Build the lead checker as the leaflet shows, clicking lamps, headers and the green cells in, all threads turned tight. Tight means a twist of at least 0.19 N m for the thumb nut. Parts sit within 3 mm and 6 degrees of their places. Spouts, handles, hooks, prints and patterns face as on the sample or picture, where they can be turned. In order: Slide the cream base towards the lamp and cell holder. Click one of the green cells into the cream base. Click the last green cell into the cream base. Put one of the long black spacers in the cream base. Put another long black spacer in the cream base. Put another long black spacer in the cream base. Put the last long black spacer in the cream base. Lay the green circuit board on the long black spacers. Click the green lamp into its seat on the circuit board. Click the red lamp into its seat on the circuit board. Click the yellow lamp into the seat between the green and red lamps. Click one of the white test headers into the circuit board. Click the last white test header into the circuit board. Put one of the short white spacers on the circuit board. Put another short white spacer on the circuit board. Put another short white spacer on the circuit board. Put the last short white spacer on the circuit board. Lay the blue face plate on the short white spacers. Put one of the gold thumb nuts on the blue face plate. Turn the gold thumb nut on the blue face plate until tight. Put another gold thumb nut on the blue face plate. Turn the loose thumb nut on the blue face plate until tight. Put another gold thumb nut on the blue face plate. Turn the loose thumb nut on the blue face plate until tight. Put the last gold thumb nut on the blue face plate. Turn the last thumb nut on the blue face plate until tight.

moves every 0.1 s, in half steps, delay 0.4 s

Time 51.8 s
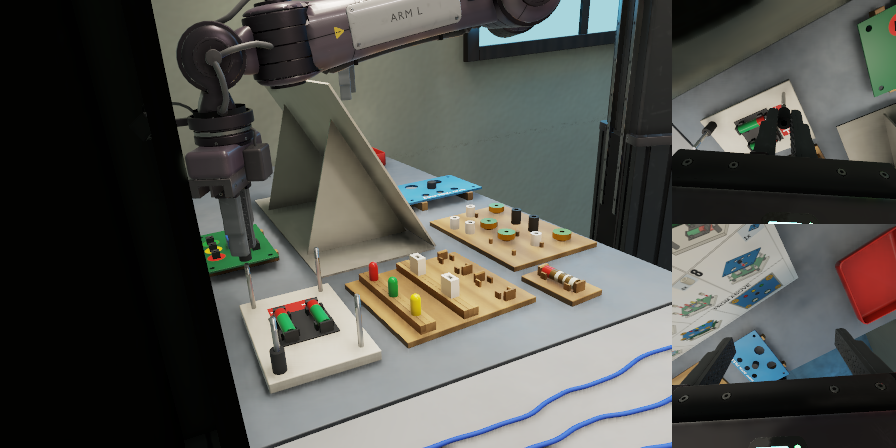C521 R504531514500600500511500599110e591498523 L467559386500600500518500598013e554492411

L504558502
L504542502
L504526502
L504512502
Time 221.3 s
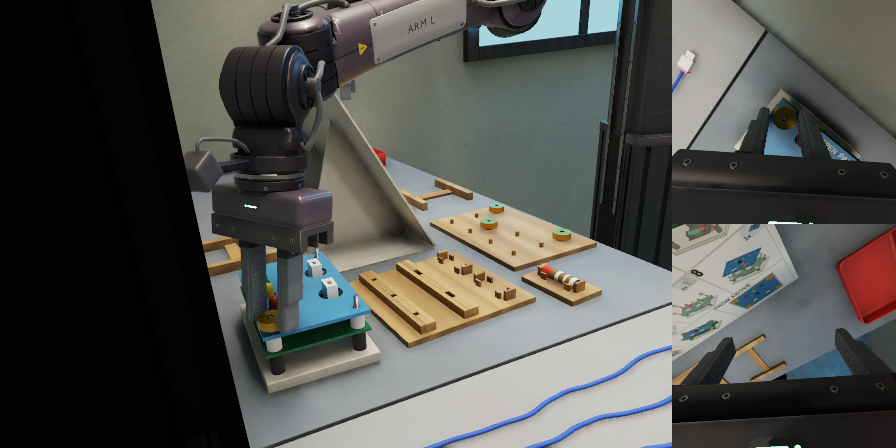C521 R504531514500600500511500599110e591498523 L478564354491598485413500550031e551491414

L504496500
hold
L504496500500508500500
L504496500500550500500
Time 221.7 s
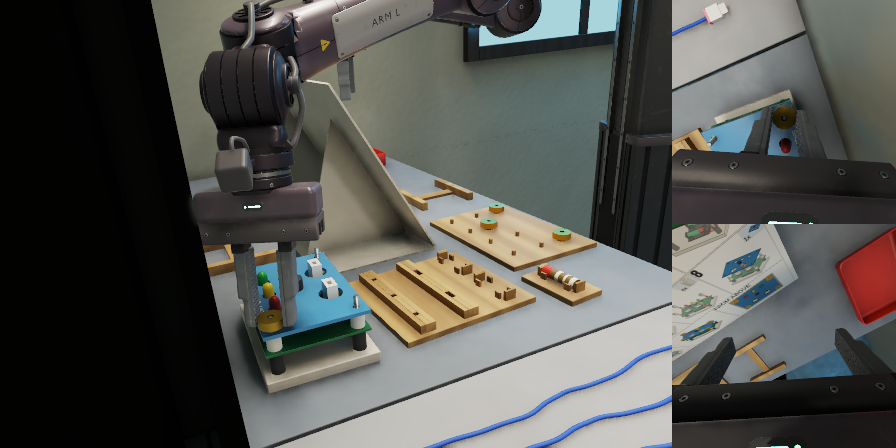C521 R504532514500600500511500599110e591498523 L478565354498598483401500511025e543486414

L504496500500596500500
L504496500500616500500
L504496500500620500500
L502496502498622500500
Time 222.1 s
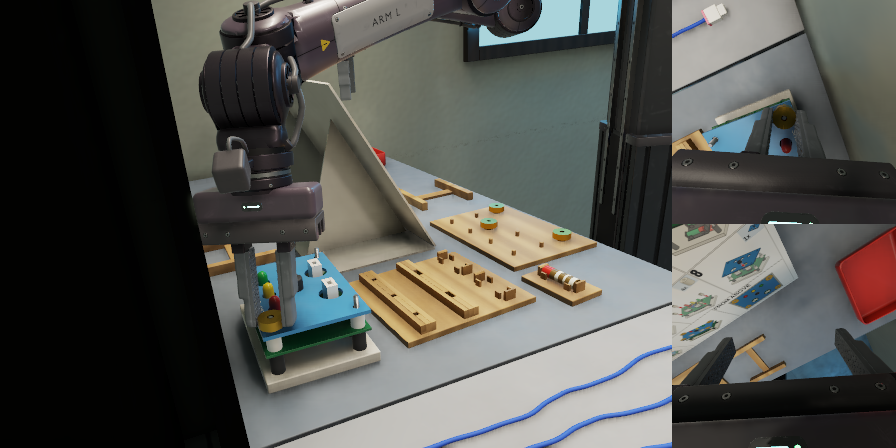C521 R504532514500600500511500599110e591498523 L478565354497599483402500517024e543486414

L502496502498622500500
L502498502498622498500
L504498502498622498500
L504498502498622500500
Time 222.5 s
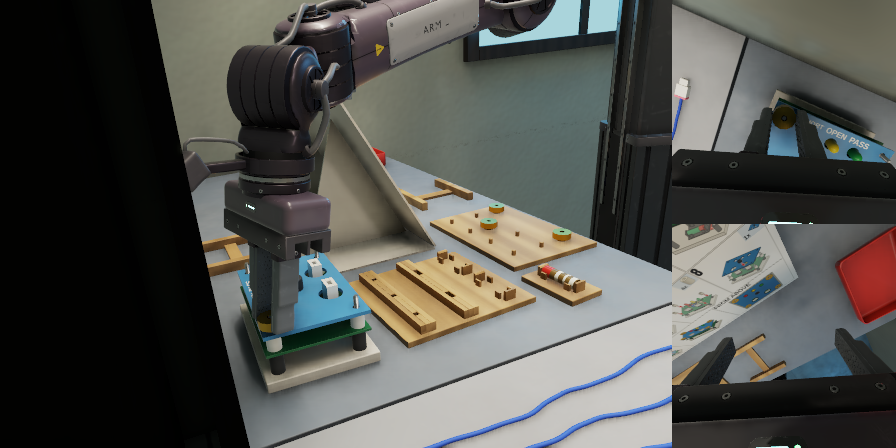C521 R505531514500600500511500599110e591498523 L478564354485598492447499585025e554492414

L504498502500614500506
L504498504500572500500
hold
L504498504498506500500
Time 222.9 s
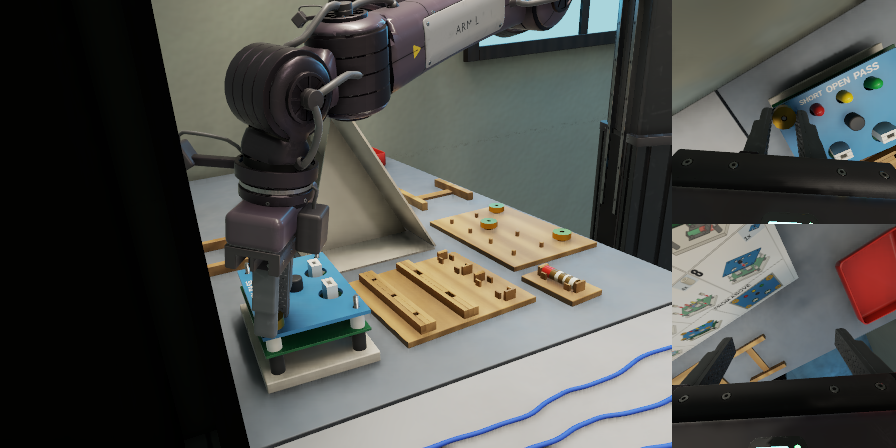C521 R504531514500600500511500599110e591498523 L478564354484599506534500594025e556492408

L504496502
hold
L502498500500492502500
L502498500500450502500
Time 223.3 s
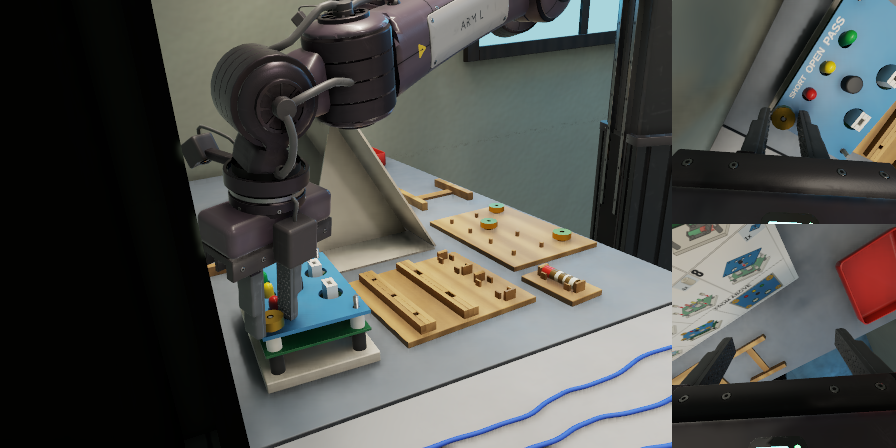C521 R504531514500600500511500599110e591498523 L478565354488599512570499572032e554490402

L502498502500406500500
L502496504500386500500
L502496504498384500500e499506536
L502498502500384500500
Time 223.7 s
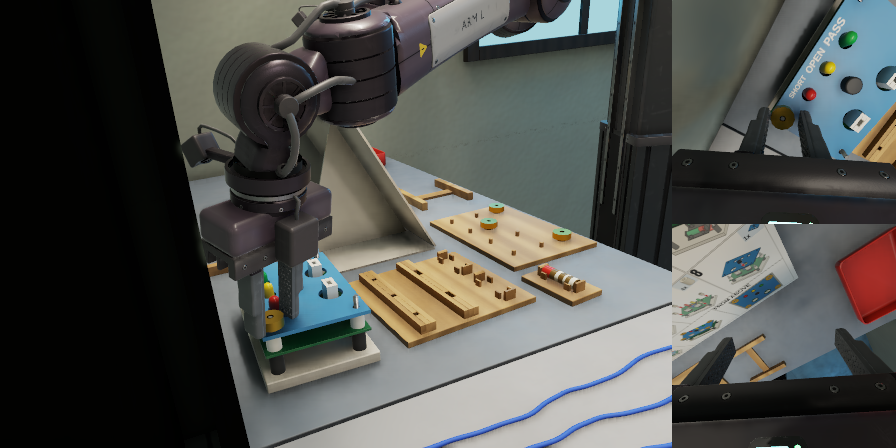C521 R504531514500600500511500599110e591498523 L478564354487599511565500576032e555490402

L500498502500384500500
L502500500498384500500
L502498500498382500500
L504496500500382500500
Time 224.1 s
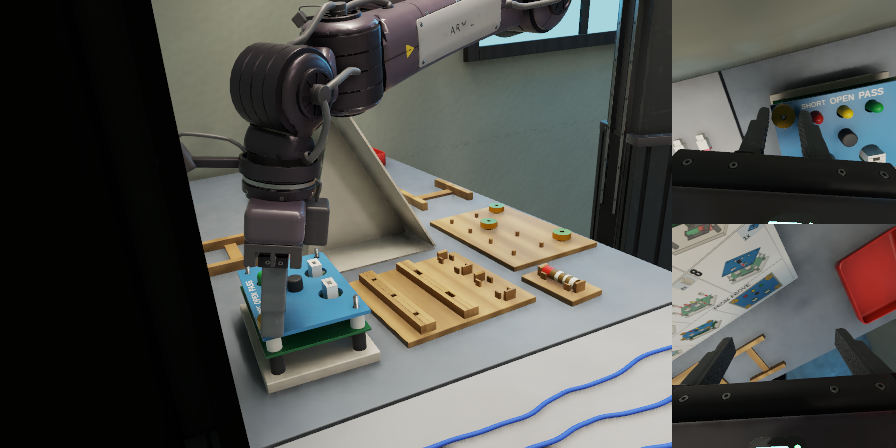C521 R505531514500600500511500599110e591498523 L479564354483599498485500599032e557493411

L504496500500392500468
L504496502500434498500
L504496502500478498500
L504498502
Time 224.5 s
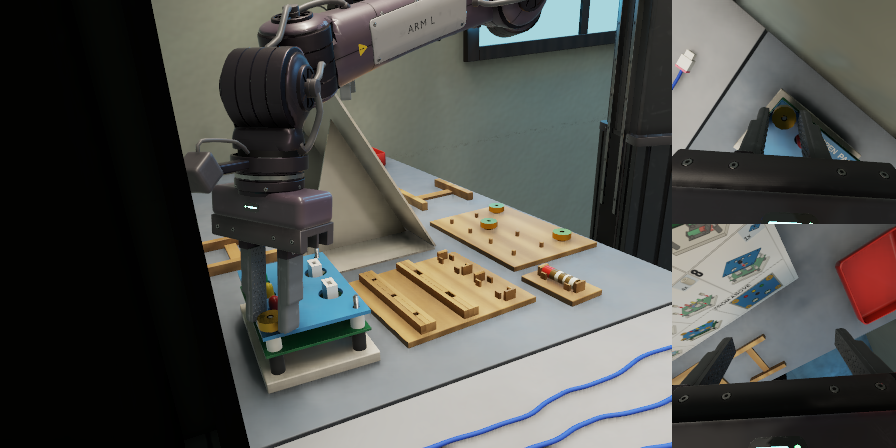C521 R504531514500600500511500599110e591498523 L478565354491598485413500549032e551491414

hold
hold
hold
hold
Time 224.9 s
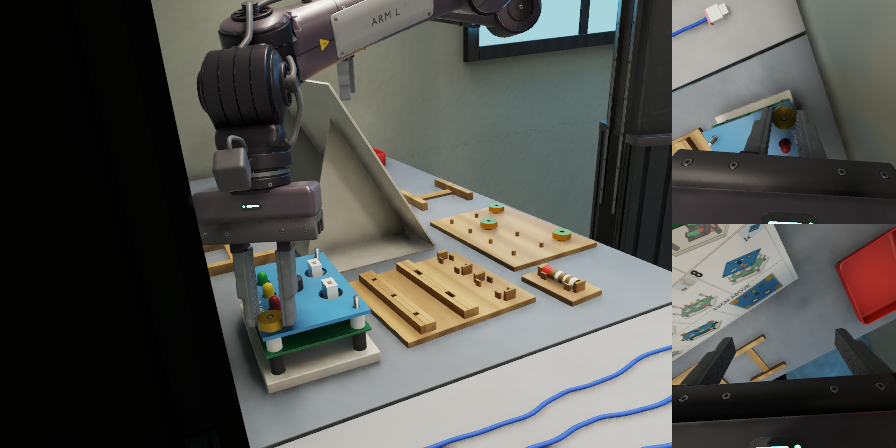C521 R504532514500600500511500599110e591498523 L478564354499599483401501511025e543486414

L504498502500544500500
L504498502500588500500
L504498502500604500500
L504498502500598500500
L504498502500560498500
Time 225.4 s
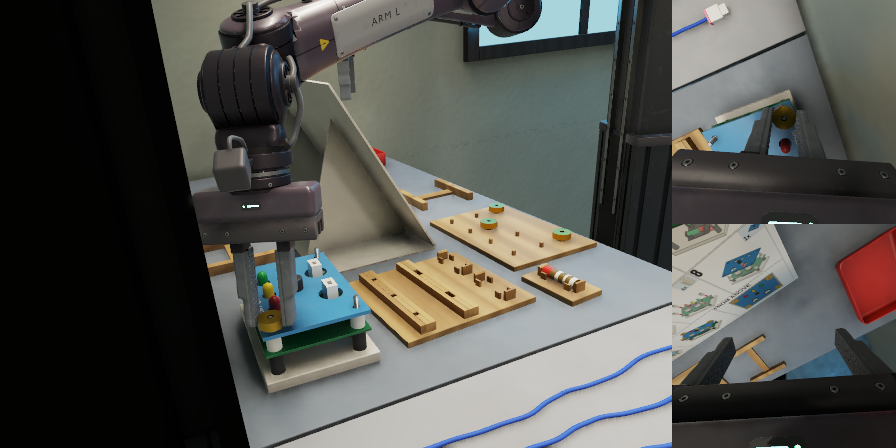C521 R504532514500600500511500599110e591498523 L478564354498599483401500514025e543486414

L504498502498524498500
hold
hold
L502498502500532500500
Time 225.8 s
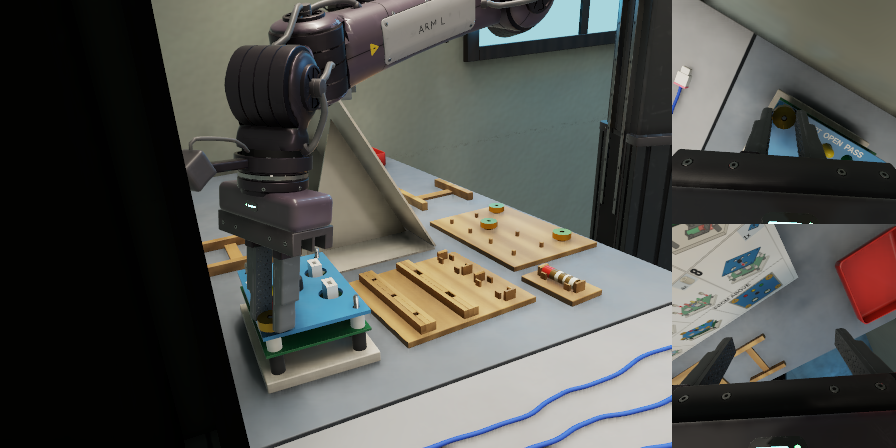C521 R505531514500600500511500599110e591498523 L478564354486598489433499574025e553492414

L502498502500556500500
L502498502500540500500
L502498500500516500500
hold
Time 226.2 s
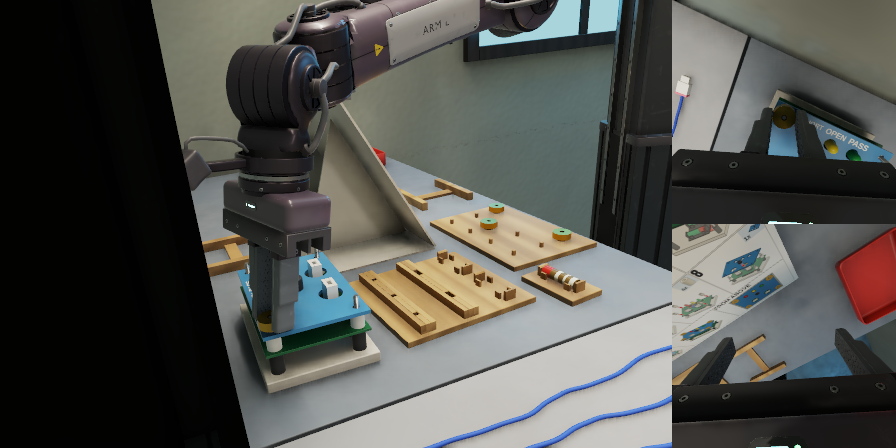C521 R504531514500600500511500599110e591498523 L478564354486598489438500579025e554492414

L502498502498500500500
hold
hold
L502498502500528500500
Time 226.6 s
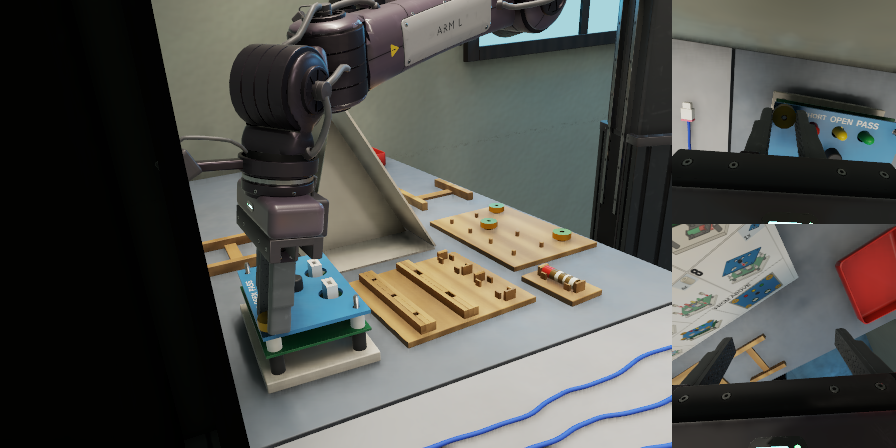C521 R505531514500600500511500599110e591498523 L479564354484599493459500591025e556493413

L502498502500554500500
L502498502500540500500
hold
hold
